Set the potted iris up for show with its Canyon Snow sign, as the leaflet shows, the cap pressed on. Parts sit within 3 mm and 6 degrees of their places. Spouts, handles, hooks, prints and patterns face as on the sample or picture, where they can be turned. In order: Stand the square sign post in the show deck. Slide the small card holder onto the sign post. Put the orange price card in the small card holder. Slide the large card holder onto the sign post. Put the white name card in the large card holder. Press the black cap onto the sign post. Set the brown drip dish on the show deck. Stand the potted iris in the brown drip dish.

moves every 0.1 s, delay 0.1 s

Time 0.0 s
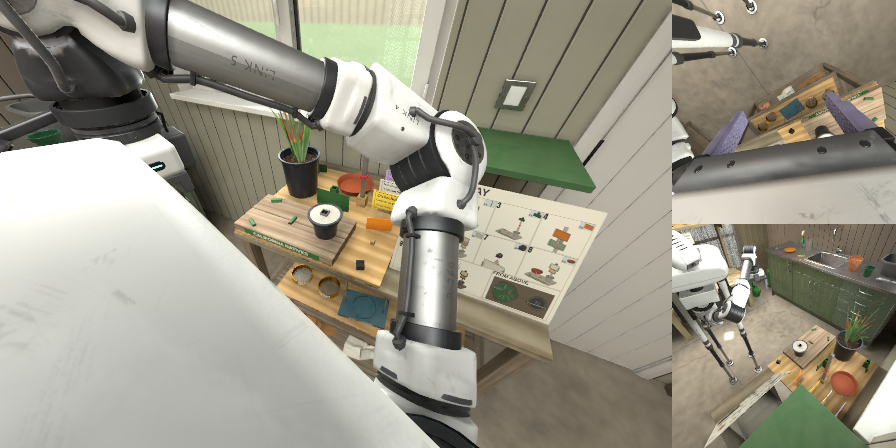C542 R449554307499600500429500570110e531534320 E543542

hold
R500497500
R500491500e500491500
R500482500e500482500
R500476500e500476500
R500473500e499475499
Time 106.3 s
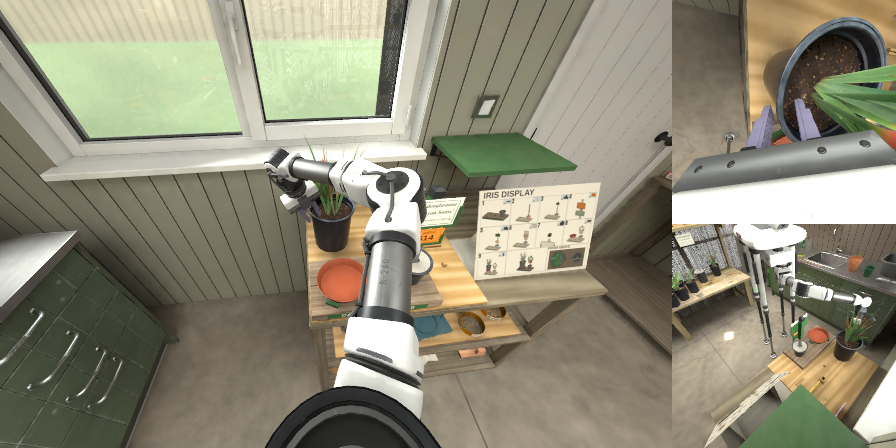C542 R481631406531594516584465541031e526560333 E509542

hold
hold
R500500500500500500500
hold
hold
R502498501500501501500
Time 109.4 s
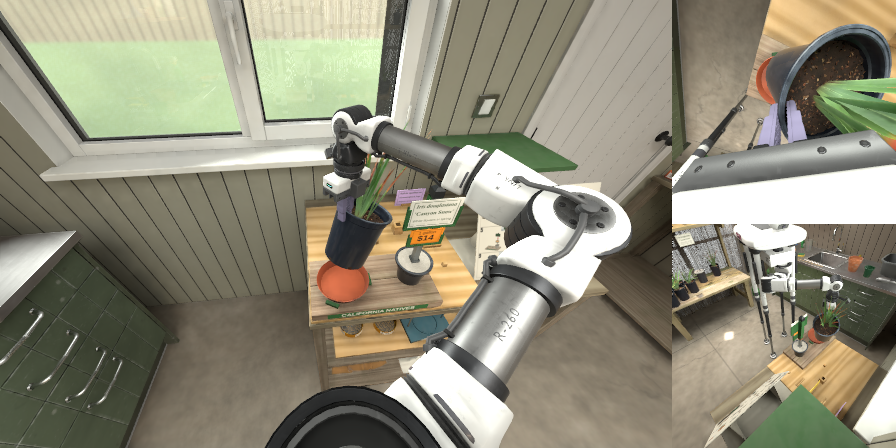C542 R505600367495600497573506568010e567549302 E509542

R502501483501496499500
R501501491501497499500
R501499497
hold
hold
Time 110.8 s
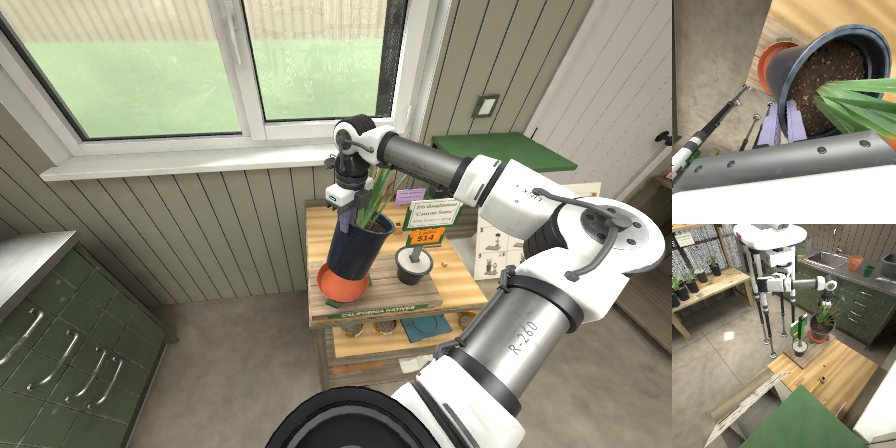C542 R506602361495600496569506572010e571550297 E509542

R498501496
R496506494
R495509493
R497510495
R500509498
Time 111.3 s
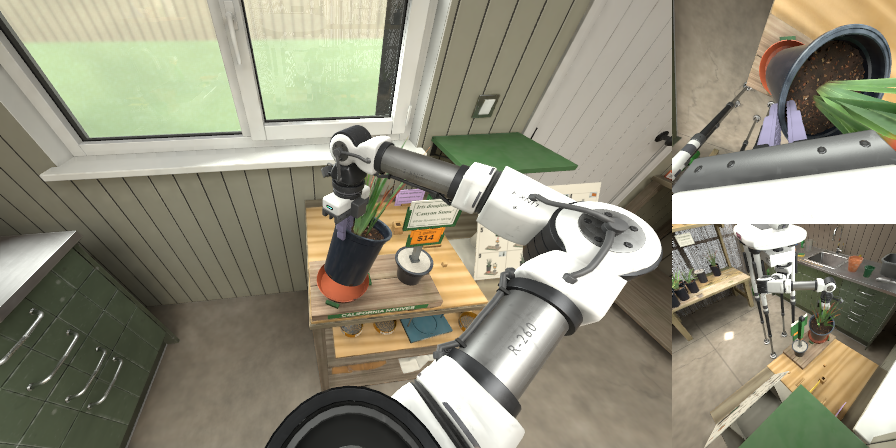C542 R504608358495600496569506572010e572551297 E509542

R500507499
R499505498502500497500
R496502496503500496500
R494501495505500495500
R492500493506500494500
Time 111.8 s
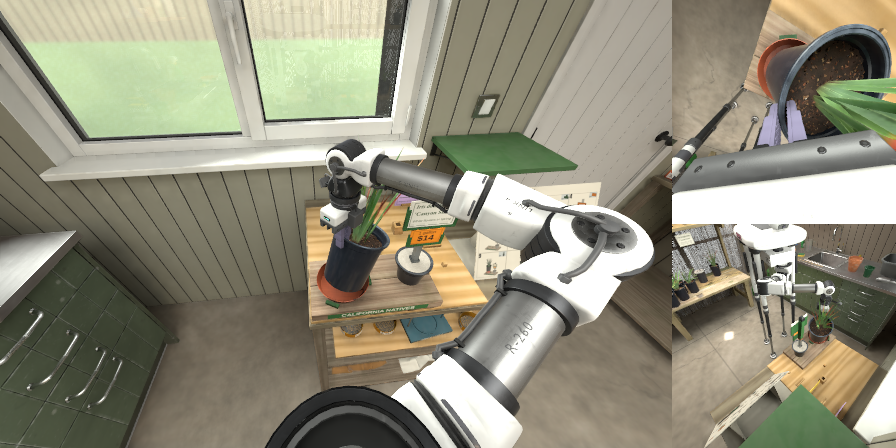C542 R503613357498600498570503572010e572553297 E509542

R491501491506500493500
R490502490506500492500
R490503490507500492500e493494506
R490503490506500492500e495503509
R490504491506500493500e495508511
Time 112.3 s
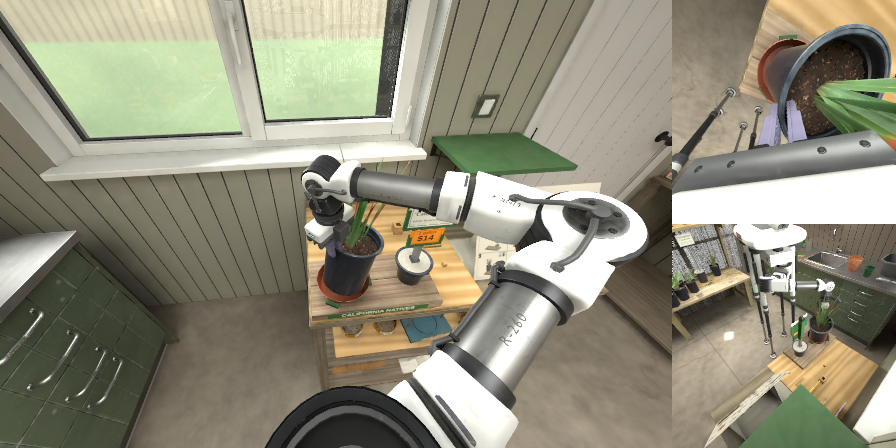C542 R498617353510599508569487571010e569550299 E509542

R491504492506500493500e492503511
R492505493506500493500e491496509
R493504494505500495500e491493507
R494503495505500495500e492492506
R495502496504500496500e492494506
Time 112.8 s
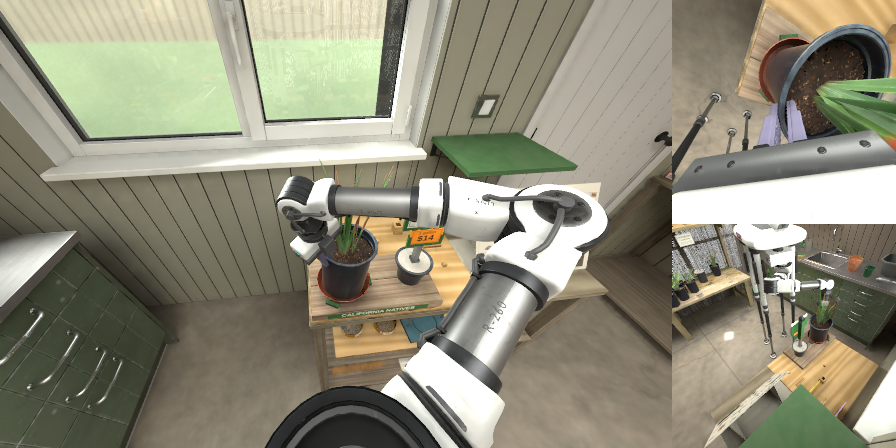C542 R493621349520596517567474569010e565551305 E509542

R496502496503499496500e493496505
R497501497503499497500e495496503
R498500498
R499499499502500499500
hold
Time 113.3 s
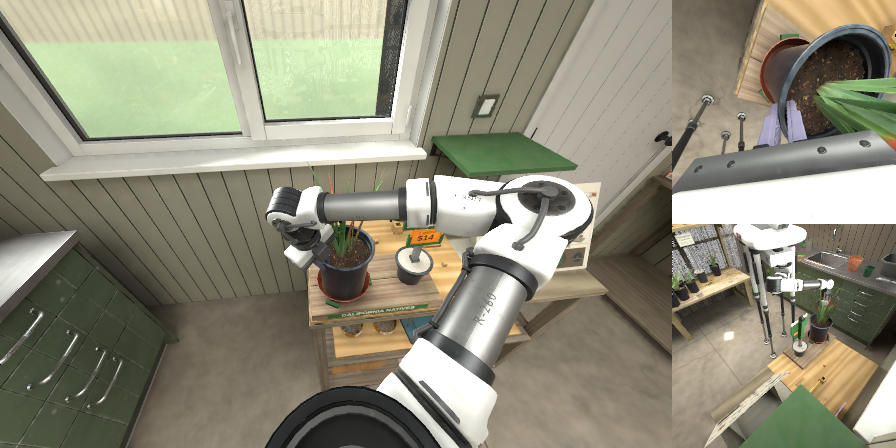C542 R492622348525595520565468569010e562549308 E509542

R499498500
hold
R500497499501500499500
hold
hold
hold
R500496499
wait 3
R500496500501500499520
R500500500500500500500
hold
hold
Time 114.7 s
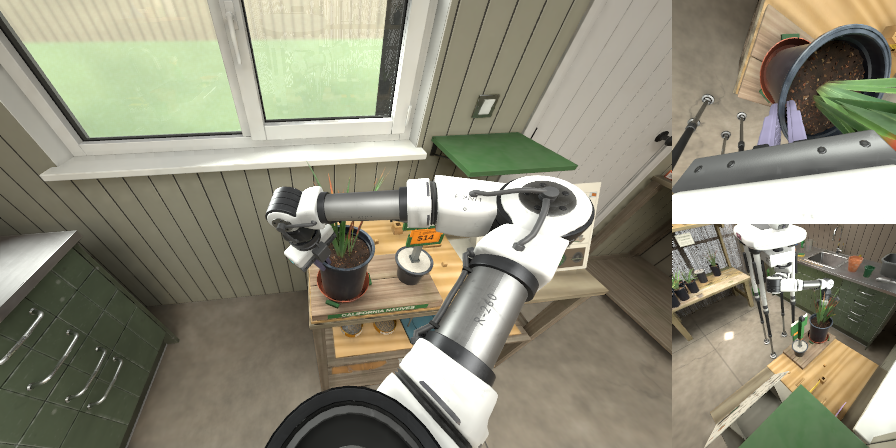C542 R492622348524595520565469569010e562549308 E509542

hold
hold
hold
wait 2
R500499500501501500500
R500498501503502499500
